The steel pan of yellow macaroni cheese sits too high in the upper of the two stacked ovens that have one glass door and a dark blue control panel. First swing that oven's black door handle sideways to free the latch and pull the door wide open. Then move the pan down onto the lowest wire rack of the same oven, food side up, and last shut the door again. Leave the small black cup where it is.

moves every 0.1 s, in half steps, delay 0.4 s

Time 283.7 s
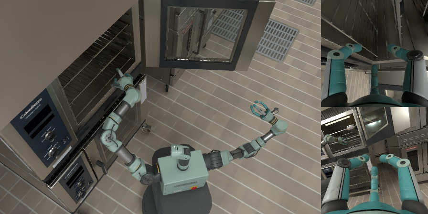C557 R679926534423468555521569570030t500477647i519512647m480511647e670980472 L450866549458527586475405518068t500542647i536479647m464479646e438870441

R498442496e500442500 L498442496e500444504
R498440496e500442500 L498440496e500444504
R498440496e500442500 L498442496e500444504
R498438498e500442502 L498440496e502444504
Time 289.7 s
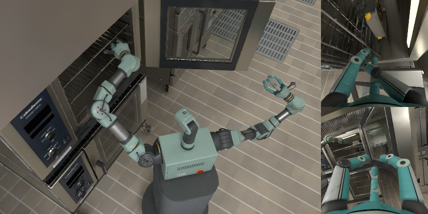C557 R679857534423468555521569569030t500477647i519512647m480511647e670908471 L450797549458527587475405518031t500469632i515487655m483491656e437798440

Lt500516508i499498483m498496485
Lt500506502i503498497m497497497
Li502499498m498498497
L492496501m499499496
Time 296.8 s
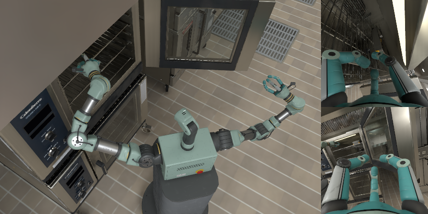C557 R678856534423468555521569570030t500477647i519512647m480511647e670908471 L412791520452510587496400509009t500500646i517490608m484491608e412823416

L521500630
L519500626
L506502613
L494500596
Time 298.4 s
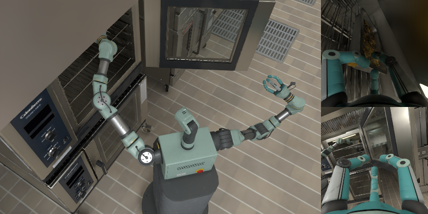C557 R679857534423468555521569569030t500477647i519512647m480511647e670908471 L414792579451510587495400509009t500500646i517490608m484491608e436817464

L498512499497500497500
L498518499489500494500
L498520496485500490500
L498518496483500489500
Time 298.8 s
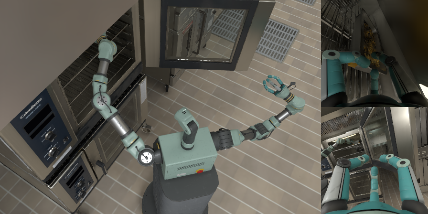C557 R679857534423468555521569569030t500477647i519512647m480511647e670908471 L414792578451509587495400508009t500500646i517490608m484491608e436817464

L499514494485500490500
L501508493
L500504490
L504502485t500498499
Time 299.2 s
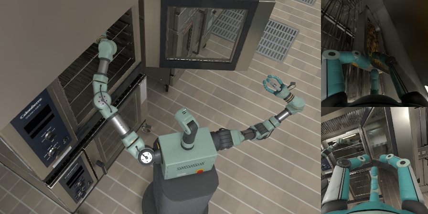C557 R679857534423468555521569569030t500477647i519512647m480511647e670908471 L414795579451516586492401514009t500500646i517490608m484491608e437817464

L505500478t500497499
L506498471t500495498
L505496465t500493497
L502496463t500491496
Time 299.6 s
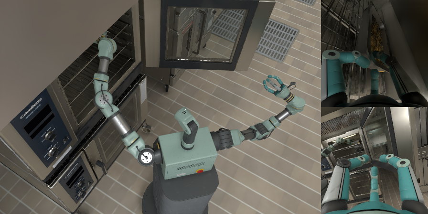C557 R679857534423468555521569569030t500477647i519512647m480511647e670908471 L414797578452522585489402519011t500503648i517490608m484491608e439816465

L501498464t500491495e488494480
L499498473t500491495
Lt500491495
Lt500491495
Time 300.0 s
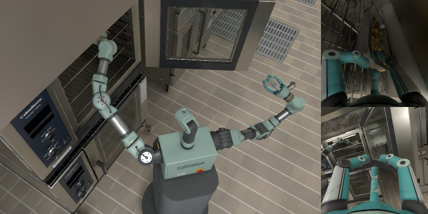C557 R679857534423468555521569569030t500477647i519512647m480511647e670908471 L415797576452522585489403519012t500505649i517490608m484491608e436815462

hold
Lt500490494
hold
L498502483t500490494
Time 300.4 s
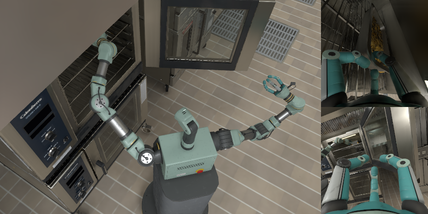C557 R679857534423468555521569570030t500477647i519512647m480511647e670909471 L415797572452522585489402519011t500502648i517490608m484491608e434814459

L501504467t500490494
L500504449
L502502434t500489493
L500502428
L495502427t500488493
L494504428t500488493
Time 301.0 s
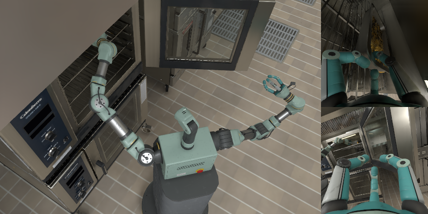C557 R679857534423468555521569569030t500477647i519512647m480511647e670908471 L415797572452522585489402519011t500502648i517490608m484491608e434814458

L493504430
L491506428t500489493
L490506430
L488504429
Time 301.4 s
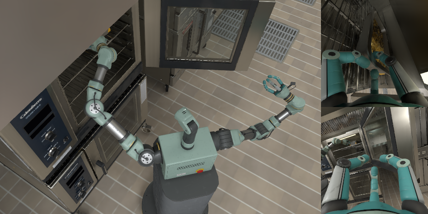C557 R679857534423468555521569570030t500477647i519512647m480511647e670909471 L416797562452522585489402519010t500501647i517490608m484491608e428814449

L487504427
L486504429t500490494
L486504429
L484504431t500491495
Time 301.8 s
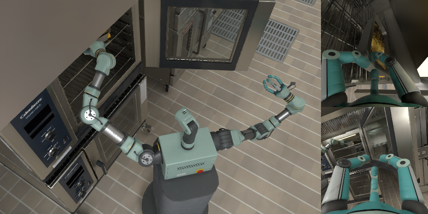C557 R679857534423468555521569569030t500477647i519512647m480511647e670908471 L415797552452522585489402519009t500500646i517490608m484491608e423815441

L483504429498498499500t500492495e481510451
L480502430t500492496e482510452
L480502430498496499500t500493496e484510453
L479502431e484514456
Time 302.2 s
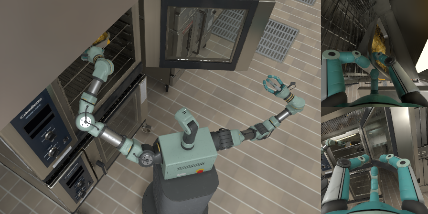C557 R679857534423468555521569570030t500477647i519512647m480511647e670908471 L413797542452522585489402519010t500498645i517490608m484491608e419817433

L481502435
L483498445502498501500t500494496
L488492464506500502500t500494497
L492484478511500506500t500495497m500500501
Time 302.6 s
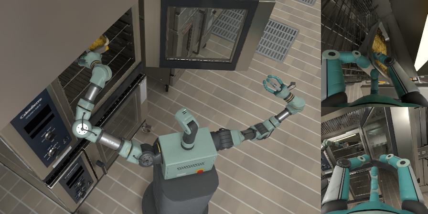C557 R679857534423468555521569569030t500477647i519512647m480511647e670908471 L411797532451522584489403519010t500498646i517490608m484491608e416818425

L495476491515500507500
L496470492515500507500
L498466493515500507500t500498498m499502501
L503474490511500506500t500499500m499502501
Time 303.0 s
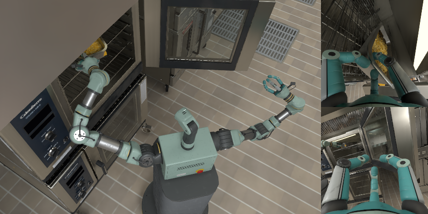C557 R679857534423468555521569569030t500477647i519512647m480511647e670908471 L409797524450521584489402519011t500498646i517490608m484490607e414821419

L509484479t500502501m499503501
L519490464t500505503
L528498450m500502500
L531498443m500500499
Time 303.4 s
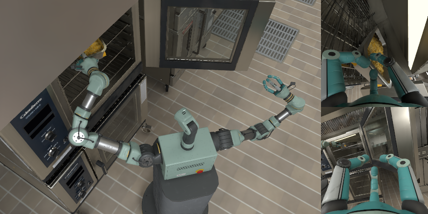C557 R679857534423468555521569570030t500477647i519512647m480511647e670908471 L408793523450513586493401511013t500494644i517490608m484489608e413822418

L529498446t500502501
L521498458
hold
hold
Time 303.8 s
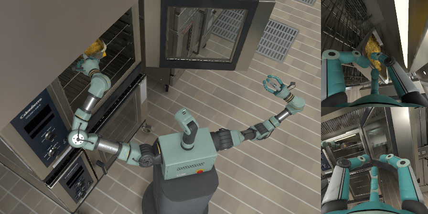C557 R679857534423468555521569569030t500477647i519512647m480511647e670908471 L411791519450510586495400508011t500498646i517490608m483491609e412823416

hold
hold
hold
hold
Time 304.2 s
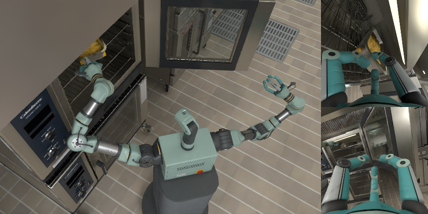C557 R679857534423468555521569570030t500477647i519512647m480511647e670908471 L415791512450509586495400508010t500500647i517490608m483491608e412823412

hold
L499498494
hold
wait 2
L520500488500498500500
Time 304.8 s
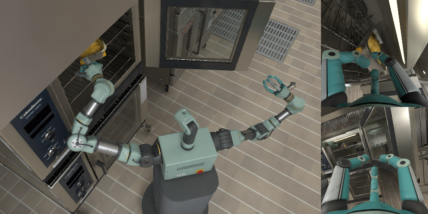C557 R679857534423468555521569570030t500477647i519512647m480511647e670908471 L415791512450510586495400508009t500500647i517490608m483491608e412823412

L545502485498496499500
L578508509497492497500
L598512541495488496500
L611518570495486496500
L616520582494486495500
L617520585494486495500
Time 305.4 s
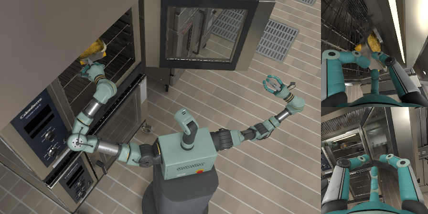C557 R678857534423468555521569570030t500477647i519512647m480511647e670908471 L419792510449510585495401509009t500500647i517490608m483491608e412822412

L616520582494486495500
L615520581494486495500e615428606
L612520581494486495500e622438604
L597520587495486496500e623452600
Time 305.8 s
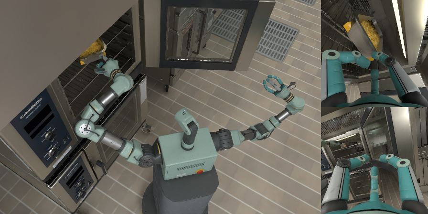C557 R679857534423468555521569569030t500477647i519512647m480511647e670908471 L437795521443514581492401511009t500500647i517490608m483491608e421809423

L574516593495488496500e615466591
L517512599497492497500e573494578
L462504601e529520565
L418502601e501534555
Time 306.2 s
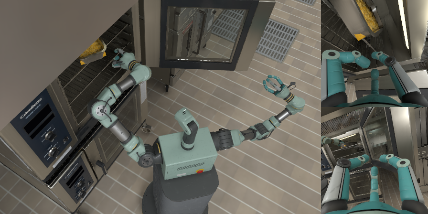C557 R679857534423468555521569569030t500477647i519512647m480511647e670908471 L455798535437519575488402514009t500500647i517490608m483491608e439797440

L401498597m501499500e493540553
L401498584
L410496566
L422496532
